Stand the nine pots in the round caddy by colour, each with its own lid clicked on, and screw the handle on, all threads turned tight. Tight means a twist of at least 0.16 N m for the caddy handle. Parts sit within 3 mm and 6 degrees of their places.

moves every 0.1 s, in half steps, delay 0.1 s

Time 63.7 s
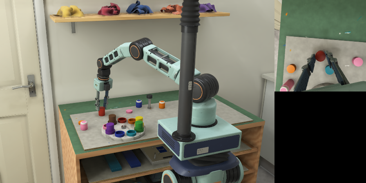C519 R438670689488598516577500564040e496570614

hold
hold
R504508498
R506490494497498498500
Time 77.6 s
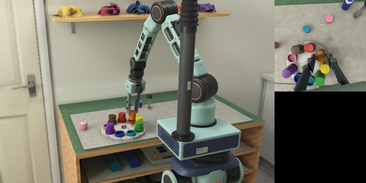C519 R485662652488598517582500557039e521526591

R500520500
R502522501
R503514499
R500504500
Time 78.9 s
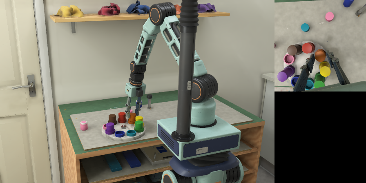C519 R485666652488598517582500557047e520528594

R498446522498500499500
R495462546495500497506
R492490573492500495500
R490516591490500494500
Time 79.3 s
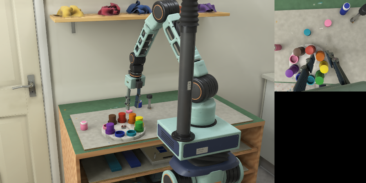C519 R484655659490598515582500557049e521528595

R488528599490500494500
R488534599491500492500
R488538599493500493500
R488542594492500495500
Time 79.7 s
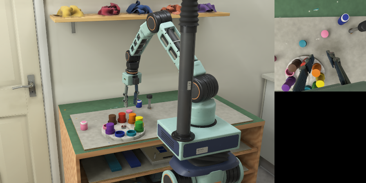C519 R482660678495600507582500557053e516540608

R491544589493500496500
R492544573495500497500
R492538547
R494524525
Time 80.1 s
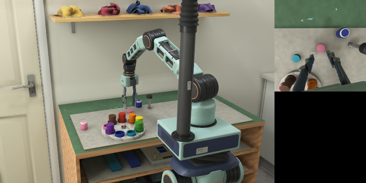C519 R481670697500600499582500557053e513563624

R496508510503500499500
hold
hold
hold
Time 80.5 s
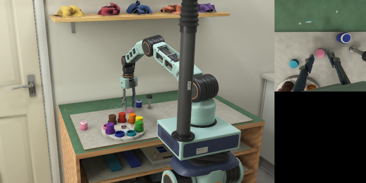C519 R480673700501600500582500557053e512568626

hold
R500516500
R502530501
R502528501
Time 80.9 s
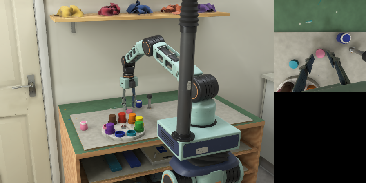C519 R480675700500600500582500557053e512570627

R499516502499500502472
R500508500
R500504500
hold
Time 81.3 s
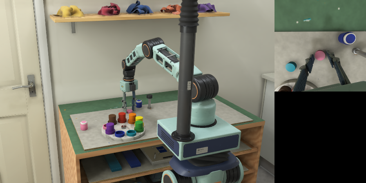C519 R480679700500600499582500557048e512572627

hold
R500500500
hold
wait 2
R491486492
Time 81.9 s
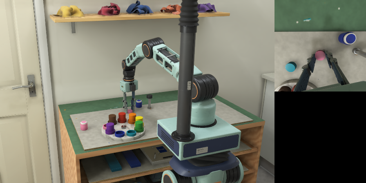C519 R480679700500600500582500557039e512571627

R479472480
R461462461
R445462444
R431466433
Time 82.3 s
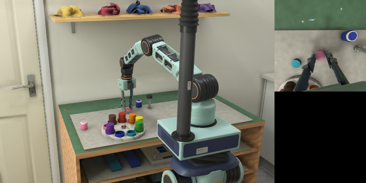C519 R475674695499600500582501557039e510566624

R425470427e459468448
R426476426e459474448
R425478424e465478450
R422480425500500500500e468484454
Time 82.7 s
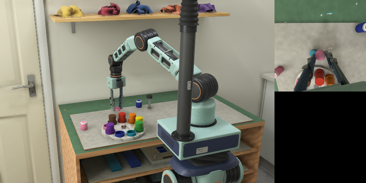C519 R460667680500600500582500557039e502559613

R422480425
R423484423
R424486426
R424488426
